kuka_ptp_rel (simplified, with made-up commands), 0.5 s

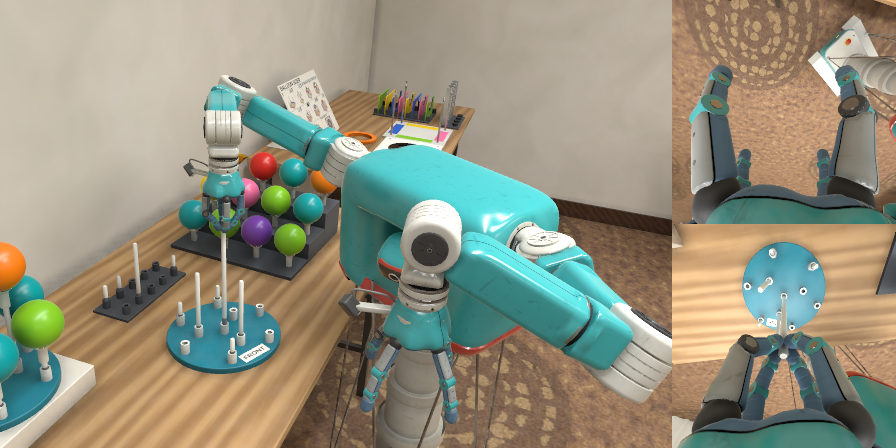R joints 99 83 -74 123 -67 92 82, 366 -286 1030, 0 0 -100, -94 35 0, 5, tips 0 -10 123, 9 0 124, 0 8 123, -8 0 124. L joints 81 72 -43 100 -77 115 -40, 439 331 1083, 0 0 -100, 0 -100 0, 126, tips 0 73 123, 73 0 123, 0 -73 123, -73 0 123. Torso joints 384. Base. Camera 934 735 1602, -59 -68 -43, -78 62 7

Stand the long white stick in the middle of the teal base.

R: PTP_REL {A1 -1.49, A2 0.04, A3 -0.55, A4 1.23, A5 -1.52, A6 -1.56, A7 0.47}
R: GRIP(0.0)
R: SET_thumb({thumb_x 0.0, thumb_y -12.5, thumb_z 6.7})
R: SET_index({index_x 18.2, index_y 0.0, index_z 11.5})
R: SET_middle({middle_x 0.0, middle_y 15.2, middle_z 10.6})
R: SET_ring({ring_x -17.8, ring_y 0.0, ring_z 11.4})
L: PTP_REL {A1 0.03, A2 -0.06, A3 -0.03, A4 -0.06, A5 -0.03, A6 0.02, A7 -0.01}
